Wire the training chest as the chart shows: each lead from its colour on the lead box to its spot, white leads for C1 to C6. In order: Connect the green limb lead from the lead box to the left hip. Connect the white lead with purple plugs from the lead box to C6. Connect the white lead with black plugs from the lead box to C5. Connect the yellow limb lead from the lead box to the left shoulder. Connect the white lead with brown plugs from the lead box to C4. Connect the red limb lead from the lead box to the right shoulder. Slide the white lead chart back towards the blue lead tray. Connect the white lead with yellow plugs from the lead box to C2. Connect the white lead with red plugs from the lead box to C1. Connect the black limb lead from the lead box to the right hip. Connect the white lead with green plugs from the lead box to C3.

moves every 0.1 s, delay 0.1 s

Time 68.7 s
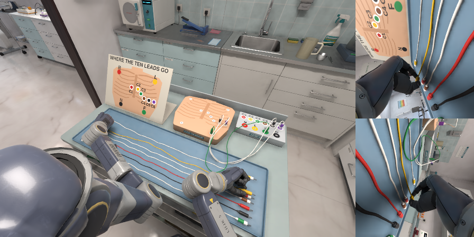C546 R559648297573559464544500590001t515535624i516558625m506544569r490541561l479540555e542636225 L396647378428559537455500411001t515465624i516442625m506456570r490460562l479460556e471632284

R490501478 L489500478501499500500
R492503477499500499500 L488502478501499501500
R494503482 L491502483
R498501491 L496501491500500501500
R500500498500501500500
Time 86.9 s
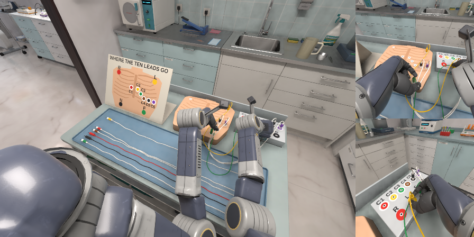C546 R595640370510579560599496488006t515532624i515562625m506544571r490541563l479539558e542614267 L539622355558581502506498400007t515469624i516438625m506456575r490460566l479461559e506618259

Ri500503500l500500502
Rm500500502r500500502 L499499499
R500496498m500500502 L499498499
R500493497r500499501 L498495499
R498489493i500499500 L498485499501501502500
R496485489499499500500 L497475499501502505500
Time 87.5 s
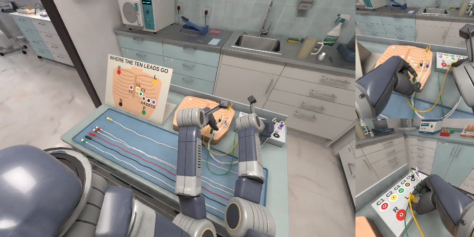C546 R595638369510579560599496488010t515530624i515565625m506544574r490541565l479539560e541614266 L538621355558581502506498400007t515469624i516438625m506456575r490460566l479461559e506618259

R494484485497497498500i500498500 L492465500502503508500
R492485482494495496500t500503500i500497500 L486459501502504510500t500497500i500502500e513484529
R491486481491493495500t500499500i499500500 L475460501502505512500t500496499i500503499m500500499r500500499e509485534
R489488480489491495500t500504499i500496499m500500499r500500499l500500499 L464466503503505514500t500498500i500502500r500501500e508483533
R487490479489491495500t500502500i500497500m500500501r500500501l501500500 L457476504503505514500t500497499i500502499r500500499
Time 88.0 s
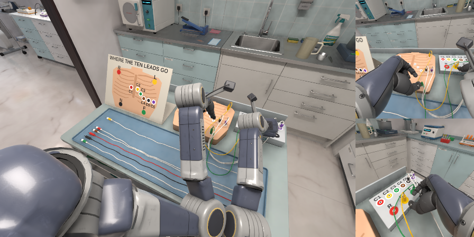C546 R592631361510584554599490496007t515531624i515563625m506544574r490540566l479539560e538618263 L531603356544590502500503400004t515467624i516439625m506456575r490460566l479461559e513610271

R486493477489491495500t500502500i500498500m500499500r500501500 L452486504502505513500t501494499i501505499m500500498r500500498l500500498
R485494476489491495500t500505499i501495499m500500498r500500498l500500498 L450494504502505511500t500501500i499500500m500500501r500499500l500500501
R485495475489492494500t500499500i500499500m499500500r499500500l499500500 L450500504502504510500t500498500i500502500m500500499r500500499l500500499
R484496474490492494500t500502499i500496499m500500499r500500499l500500499 L449505504502504511500t499503501i499497501m500500501r500500501l500500501
R483497473489491495500t500498501i500502501m500500502r500500501l500500501 L449507504502504510500t500499500i500501500
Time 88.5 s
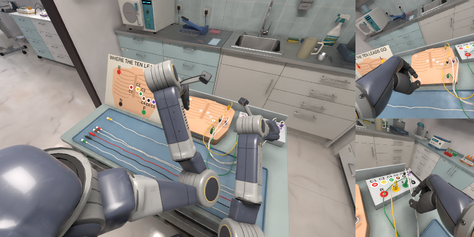C546 R584627348511592537597481516000t515535623i516558624m506543573r490540565l479539559e536622256 L504596358522597504490506401000t515464623i516442625m506457574r490460565l479461559e511606287

R482499473489491495500t500501500i500499500m500500501 L451510504502503509500t500502501i500498501r500500501e484506518
R482500472489491494500t501505499i501495498m500500498r500500498l500500498 L451512504502503509500e483507515
R482501471489491494500t500500501i500502501m500500501r500500501l501500500 L451513504502503509500e480509515
R481502472489491495500i499504501m500500501 L451514503502503509500t500501500e478510513
R482503472489492495500 L452516503502503509500e478510511
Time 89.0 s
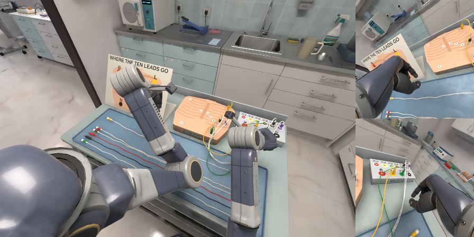C546 R575627332517596520590476537000t516537623i517555624m506543573r490540564l479539558e536628247 L476602362505600507482508402002t515466624i516440626m506456574r490460566l479461559e501610297

R482503471489492495500l500500501 L452517504502503509500
R482504472489491495500 L453518504502503509500
R483505473489491495500 L453518504502503508500
R484506473489492495500 L454519504502503508500
R485506474489492495500 L454520504502503509500e479509503
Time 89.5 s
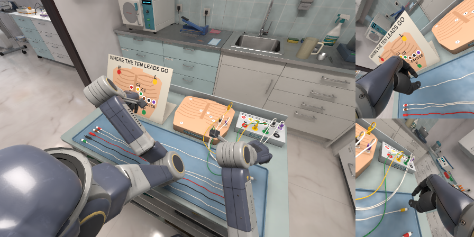C546 R565629317525597504579478556003t515534625i516560625m506544575r490540566l479539560e537632237 L449612365489599511475508403003t515466624i516440626m506456574r490460566l479461559e488616303

R486506475489491494500 L454520504503503510500e480508501
R487507476489491494500 L454521504503504510500e480509500
R488508478489491495500 L455522503502504510500
R489509480489492495500 L456523503502503510500
R491510481489492495500 L457524504503504511500
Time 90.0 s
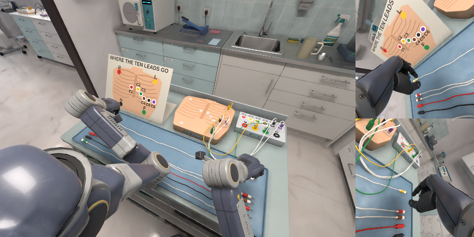C546 R557633303536593489566483573003t515534625i516560625m506544575r490540566l479539560e540635228 L422624368473595516467506406003t515467624i516440626m506456574r490460566l479461559e476620304

R494510483489491495500 L459524504503504512500
R496510485489491495500 L463523504503504512500
R497511488489492495500 L469521504503504512500e491507491
R500512491489491495500 L478519503503504512500e495508489
R502512493490492495500 L485516502503504512500e498509486
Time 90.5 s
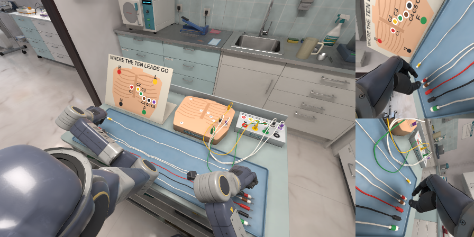C546 R554639294548585477552494585003t515534625i516560625m506544575r490540566l479539560e543636223 L400637371454586522459502409003t515467624i516440626m506456574r490460566l479461559e467625300

R502507495494495497500 L493509501502503508500
L499502500
hold
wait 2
R501500499
L501498499
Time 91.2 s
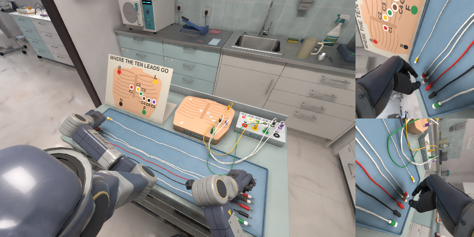C546 R555642293554580473544500590003t515534625i516560625m506544575r490540566l479539560e544637221 L395642372446580527455500411003t515467624i516440626m506456574r490460566l479461559e466627297

L502498499
R501500498
hold
L500499499
R501501499500500499500 L499501499501500501500
R503509497498500495500 L497509500503500505500
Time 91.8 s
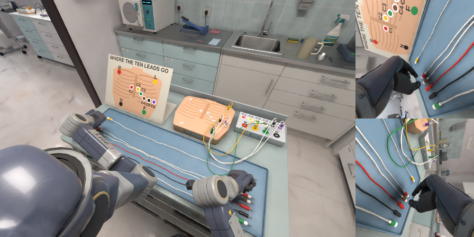C546 R555642292554580473544500590003t515534625i516560625m506544575r490540566l479539560e544637220 L395642372446580527455500411003t515467624i516440626m506456574r490460566l479461559e466627297

R504516494496499491500 L495517500505500508500
R503517495495499489500 L495517499505500510500
R502515496495499489500 L497514499505500511500
R500513498495500491500 L499512499505500511500
R500511499496500492500 L500510498505501509500
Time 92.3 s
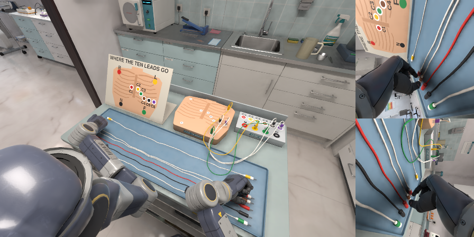C546 R557649291566568468543500590003t515534625i516560625m506544575r490540566l479539560e546637218 L393649373435569532455500410003t515467624i516440626m506456574r490460566l479461559e466632286

R499508497 L500508497503501505500
R498506495t500499500 L500506496
R499504496500500500500i500499500
hold
hold
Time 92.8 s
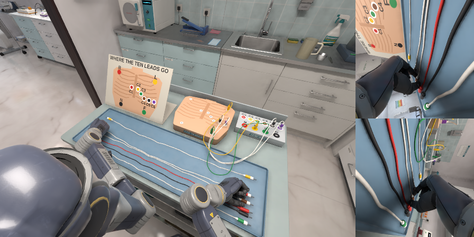C546 R556652290571562466543499590004t514534624i515562626m506544575r490540566l479539560e546637218 L392652373429561536455501411003t515466624i515439626m506456574r490460566l479461559e466635278

Rt501504500i501494500 Lt500496500i500505500
Rt501505500i501493500 Lt500495500i501506500
R501502498i501492499 Li501507500
R501496498499500500500t500501500i501491499 L500496498499500500500t501498499i501505498
R501490499498500499500t500502499i501492498m500500499r500500499l500500499 L501490499500499501500m500500499r500500499l500500499
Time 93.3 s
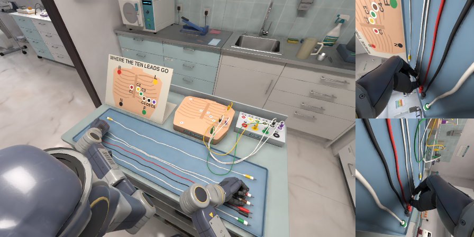C546 R556652290571561466543499590000t515537625i515560627m506543575r490540566l479539560e546637218 L392652373429561536455501411000t515464625i515441627m506456574r490460566l479461559e466635278

R502488504499500498500i501495498m500500498r500500498l500500498 L503487504501499502500m500500498r500500498
R505491509499501498500i501496498 L505490508501500502500t500497499l500500498
R507497512499501498500t501506499i500498499m500500498r500500498 L507496512501500502500m500500498
R507503513 L507502513501499502500
R505505508500500499500 L504505508e505498504
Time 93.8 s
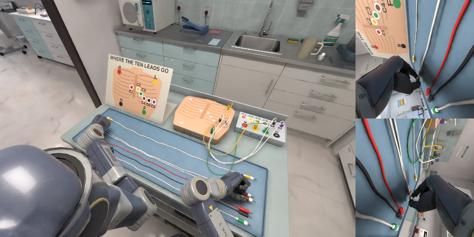C546 R558648294573558464544500590002t514532625i516554626m506544572r490540564l479539558e544637222 L394648376427559536456500410001t515465624i516442625m506456572r490460564l478461558e467634280

R502505501 L502505501e503499501
R501503498
L500501498
hold
hold
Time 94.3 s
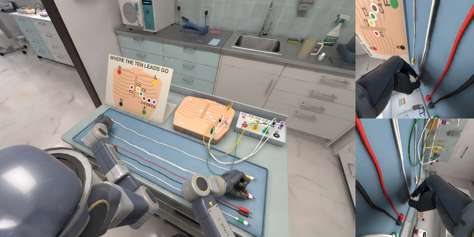C546 R560650296574557464544500590002t515532626i516554626m506544572r490540564l479539558e543637223 L395650379426557536456500410001t515465624i516442625m506456571r490460564l478461557e468634281

hold
hold
L500502499
L500503499
hold
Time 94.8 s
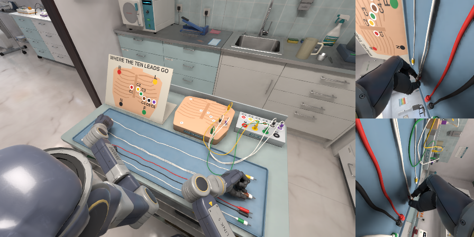C546 R560650296574557464544499590002t515532626i516554626m506544572r490540564l479539558e543637223 L395650379426557536456500410001t515465624i516442625m506456571r490460564l478461557e468634281

hold
R500497498
R501492499
R501494501
R501499502
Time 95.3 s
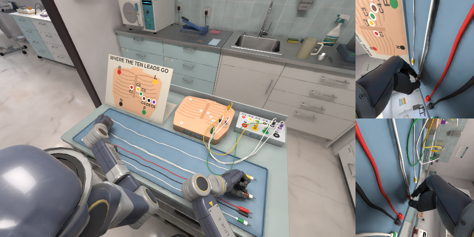C546 R559648296574557464544500590002t515532626i516554626m506544572r490540564l479539558e543636223 L395650379426557536456500410001t514465624i516442625m506456571r490460564l478461557e468634281

R501503501500501500500
R501505500
R501505499
R500504499
hold
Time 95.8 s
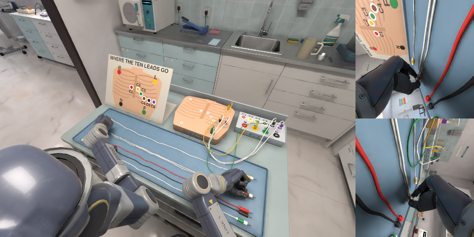C546 R560650297573557463545500589002t515532626i516554626m506544572r490540564l479539558e543636224 L395650379426557536456500410001t514465624i516442625m506456571r490460564l478461557e468634280

R500502499
hold
hold
R500495499t502509497i500498498m500500499r500501499l500501499
R500489499t502510497m500500498r500501498l500501498
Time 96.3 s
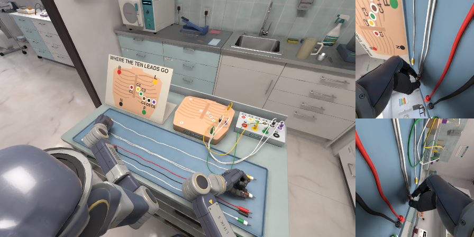C546 R560650297573557463545500589002t514532626i516554626m506544572r490540564l479539558e543636224 L395650379426557536456501410001t514465624i516442625m506456571r490460564l478461557e468634281

R501491499m500500497
Rt501506498r500500498l501500498
hold
hold
R500504500
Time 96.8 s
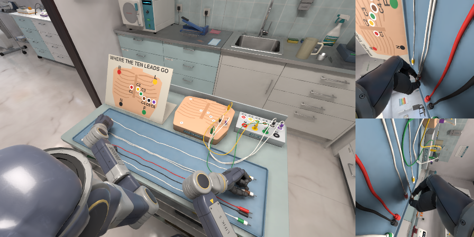C546 R560647297573557463545500589000t515536624i516558626m506544569r490541561l479540555e543636224 L395650379426557536456500410001t514465624i516442625m506456571r490460564l478461557e468634281

R500507500i501495499
R500507499
R500506499t501504499r500500501l500500501
Rt500504499m500500501
hold
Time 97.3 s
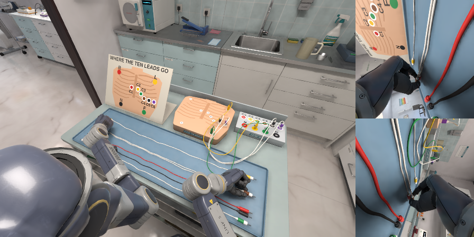C546 R560650297573557463545500589000t515536624i516558626m506544569r490541561l479540555e543636224 L395650379426557536456500410001t514465624i516442625m506456571r490460564l478461557e468634281

Rr500500501l500500501
Rm500500501
R500500499t503506499 L501501498t502494499
R498493501t503511497i502490497e495499501 L505492497t503490497i501508498m500500499r500499498l501499499
R497484503501500501500t503515495i502485495m500500497r500501498l500500498e492498505 L510482497499500498500t503485495i502513496m500500497r500500497l501499498
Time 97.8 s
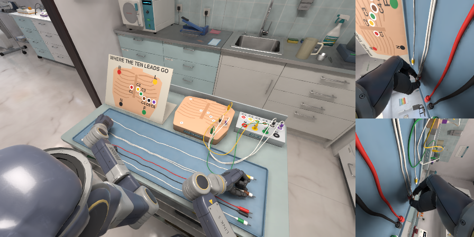C546 R560650297573557463545500589000t514536624i516558626m506544570r490541562l478540556e543636224 L395650379426557536456500410001t514465624i516442625m506456571r490460564l478461557e468634280

R499475507504501505500t502514495r500500497 L519471497498499493500t502487496r500500497l501499498
R502471510507502509500t501509497i501490497m500500497l501501498 L528466496496498488500t501493498i501509497m500500497r500500497l500500498
R506469515508503511500t501507498i501492497m500500497r500500497l501501498 L536467497495498486500i501508498m500500497r500500497l500500498
R510469520509503511500l500501498 L540470498495498487500t501491497i501509497m500500497l500500498
R513471524509503511500m500501498r499501499 L543473499496498488500t501490497i502510497m500500497r500499498l500499498e521487518
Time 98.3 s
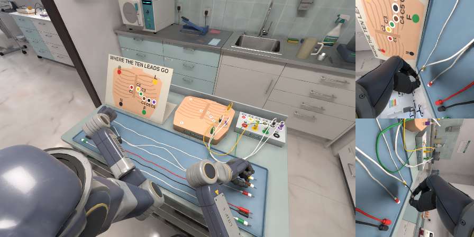C546 R560637302565568467548498588000t515537624i516558626m506544567r490541559l479541554e538635230 L408637377436570531458502409000t515464624i516442626m507456568r490460560l479460554e473631286

R516474526509503511500i501492498r499501499 L546475500496498488500t501488496i502512496m500500497r500499498l500499498e523485516
R519476528509503510500 L547478500496498488500t501487495i502513495e522485513
R522478529509503510500 L547480500496499489500t502486495i502515494m500499498r499499498l500499499e521485511
R523480530509503510500t501509497i501491497 L547482501496499489500t502490497i502510496l500499499e522486509
R523482530509503510500t502510497i502489497 L548483501497498489500t501491497i501508497r500499499e522485507
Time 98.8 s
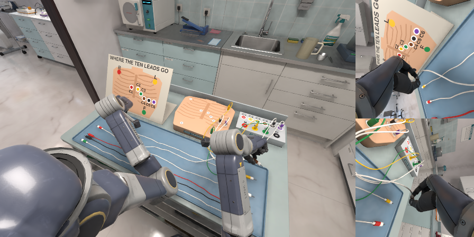C546 R569624318547585476554494584000t515536624i516558626m506545565r490542558l478541553e534628247 L434625377452584524461504408000t515464624i516443626m507456564r490459557l478459552e485624293

R523484530509502510500t502512496i502488496m500500499r500501499l500500499 L548484501497498490500t501494498i501506498r500499500e522485504
R524485530509502510500t502513496i502486495 L549485502497499490500m500501501r500499501l501501501
R525486530509503510500t502514495i503485494m500500498r500501499 L549486502496499490500
R525488530509503510500t502516494i503484494r500501499 L548488501496499490500m500501502r500500501
R525490531509502510500l500501499 L549489502497499490500
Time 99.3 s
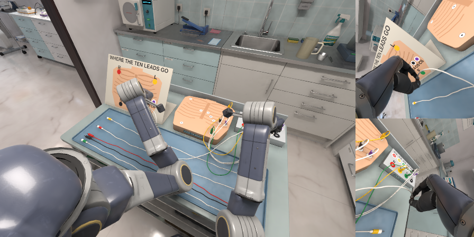C546 R581615336528595488560492580000t515537624i516557626m506545564r490543557l478541552e536617263 L461617378469594517465505406000t516464624i516442626m507456564r490457557l478459552e496615295

R526491531509502510500t502515495 L549489502497499490500e520483497
R526492530510503511500 L549490502496499489500
R526494529510504511500 L549491502496499489500
R525497528510503511500 L548492502497498489500
R523499527510503511500 L548493503497498488500
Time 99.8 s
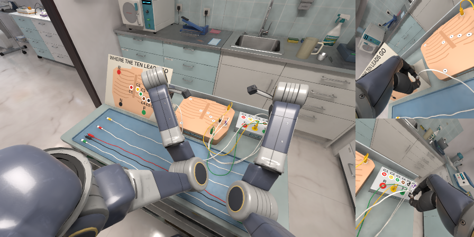C546 R595611355508600504566492574000t515537624i516557626m506545563r490543556l478542551e544605275 L489612379488599509468505405000t516464624i516442626m507456565r490458557l479459552e506607293

R521501524510503511500 L549495503496499487500e515485496
R519503522510503511500 L549497503496499487500t501492498i501507498e514484496
R517505519510504511500 L548499503496498486500t501493498e511487496
R515508517510503511500 L547501503496498485500e509489497
R513511514510503511500 L543504504495498484500t500492498i501509498e507490498
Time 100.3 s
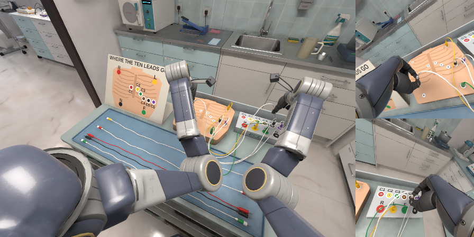C546 R606612369487597522572494569000t515537624i516557626m506545563r490543556l478542551e553596280 L517610381512599501473504404000t516464624i516442626m507456565r490458557l479459552e513599291

R512512512510504511500 L539508503495498483500t500493498i501508498e505493498
R509515509509504512500 L532512503495497482500t501491498i502509497m500499499
R507518507509503511500 L526516503495497483500t502490497i502511496r500500499
R506521505508502509500t502513496i501487496 L519519502495498483500t502488496i502512496m500499498r500499499l500499499
R504523504506502507500t502512496i501488496 L513523502495498484500t501489497i501510497
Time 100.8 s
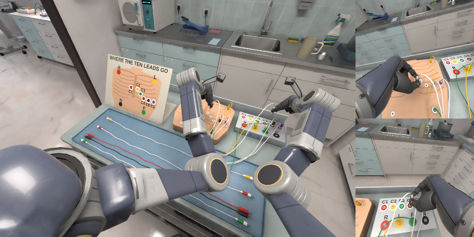C546 R611619377469586540577498564000t515537624i516557626m506545563r490543556l478542551e559594280 L539615383543590492478502402000t515464624i516443626m507455564r490458557l479459552e516596289

R502523502t502508498i501492498 L508526502497499490500t501488496i501511496
R500522500m500500501r500499501l501499501 L504528500t501493498i501507498
R500517499m500500502 L501524499t501494498m500500501
R499512499501500500500 L500517499m500501501r500501501l500501501e498504499
R499507499 L500508499500499500500
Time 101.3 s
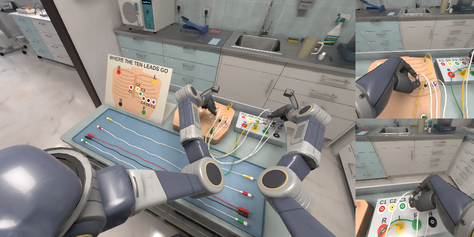C546 R613631378464582544578500562000t516537624i516558627m506545563r490542557l478541552e561598278 L544629384556582488480500402000t515464624i516442626m507455563r490457557l478458551e513602288

Lm500501501
L499500499
hold
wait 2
R498498498 L499499499
L498499499
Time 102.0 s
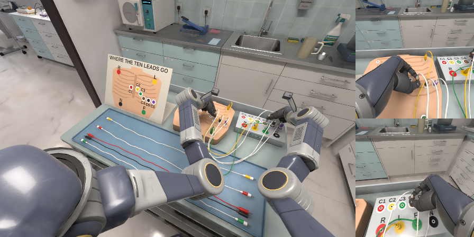C546 R613633379464582545578500562000t516537624i516558627m506545564r490542557l478541552e562598278 L544631384556582489480500402000t515464624i516442626m507456565r490458557l478459552e513602288

R498499499
hold
hold
hold
R500501497502500499500e497500500 L500502499500500499500
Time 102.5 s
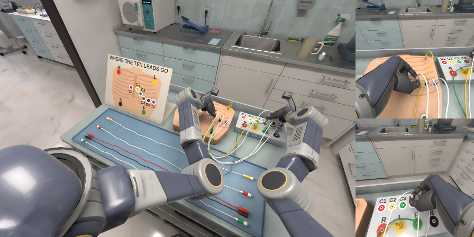C546 R612633379464582545578500562000t516537624i516558627m506545564r490542557l478541552e561598278 L544631384556582489480500402000t515464624i516442626m507456565r490458557l478459552e513602288

R500503496504500499500 L500505499
R499503497 L499505499501500499500
R499503498 L499503498
R499503499t500507498i502489497m500500501r500500501l500500501 L500502498
R499503498 L500502499
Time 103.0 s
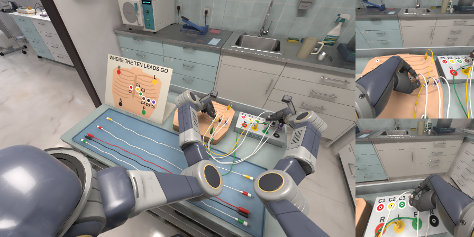C546 R613635378465581548578497562000t516537624i516558627m506545564r490542557l478541552e560600277 L544634384557581489480501402000t515464624i516442626m507456565r490458557l478459552e512603287

R499502498 L499503499
R499502499 L499503499
R499502499 L499502499t502493498i501507498
hold
Rt501510497i501488496
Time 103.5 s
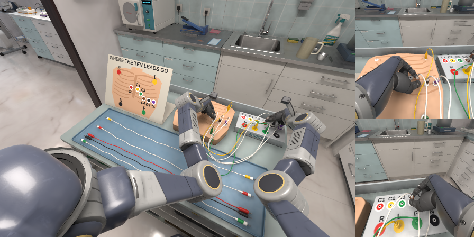C546 R613636378465580548578497562000t515536625i517557627m506545565r490542558l478541553e560600277 L544635384557581489480501402000t515464624i516442626m507456565r490458557l478459552e512604287

Rt501512496i501487495m500500499r500500499l501500499
Rt501513496i502486495m500500498r500501498
Rt502515495i503485494
R499502499t503523491i505477490 L500501499t502489496i502511496
R499504499499500499500t504533485i506467483 L500503499t502485495i502515495m500499500
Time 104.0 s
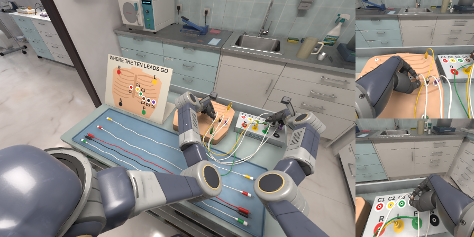C546 R613636378465581548578497562000t515536625i517556626m507545563r490543557l479541552e560601277 L544635384557581489480501402000t516464624i516442626m507456565r490458557l478459552e512604287

R499506499498500498500t505534484i507467482 L499506499i502515494m500499499r500499499
R499508499497500498500 L499507499t502482494i503518493l501499499
R499509500496500498500i507467482l500501499 L500508500t503479492i504521491m500500499
R499510499495500497500 L500509500t503476490i504523490m500500499
R499512499495500497500 L500510499t503473488i505526487r499500499
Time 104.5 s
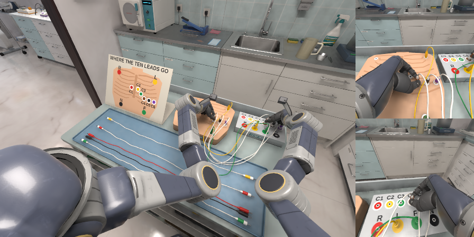C546 R613637379469584545578496562000t515537624i516556626m507545563r490543556l478542551e561600278 L544637385558581490481502402000t516463624i516443626m507455564r490457557l479458551e512605288

R498513499496500498500 L500511499t503471486i506529485
R498513499 Lt503470485i505531484
R499512499497499500500 L500508499i506530484
hold
R499510498
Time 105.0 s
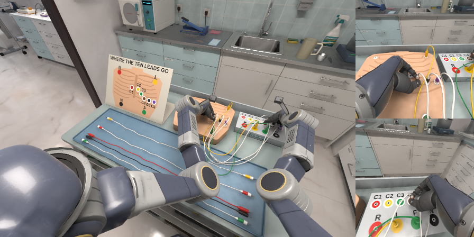C546 R613639379472586542578496562000t515537625i516556626m507544562r490543556l478542551e562599278 L545639385558581490481502402000t517462624i516443626m507455563r490457556l478458551e512605288

hold
hold
R499506498t503528488i506472486m500501500 L500504499t501475489i504525488
R499502498t503525490i505474488 L500502499t501483494i503518493
R499501498t502518493i504481492m500500502r500499502l500499501 L500501499t500494498i500506498
Rt501505498i501496497m500499504r500496504l501498505 Lt500501500i499499500
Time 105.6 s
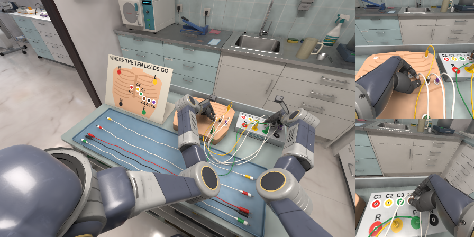C546 R613638379471587541578497562000t515536625i516556626m507545562r490543556l478542551e561599278 L544638384558581490481501402000t517463624i517443626m507455563r490457556l478458551e511605287

Rt500495500i498505499m500497509r500498508l501497506 Lt500501500i499498500
Rt500493500i493507499m500498509r500499507l501498506 Lt500502500i500497500
Rt500492500i496506499m500500510r500500506l500499504 L500501499t500504500i500497500
Rt500496500r500500504 Lt499505500i499496499m500502503r500502503l500502502
Rt500499500i499501500m499502506r500500504l500500501 Lt499503500m500502505r500502506l500501503
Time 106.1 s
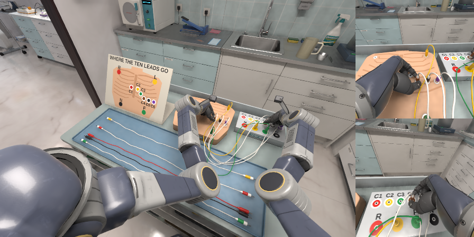C546 R612639378471587540578497563008t515530624i516564625m507542572r490540565l479539559e561599277 L544639384557581489480501402005t517467624i516439626m507455563r490457556l478458551e511605287

Ri500499500m499503505l500500501 Li499498500m500501507r500501504l501502506
Rm499503505 Lt499500500m500500504r500500502l500500504
Lr500500502l500500503
R502498498i500499500m500502502 L499497500i500501500m499500502l500500502
R502495497r499501500 L497494500r500500502
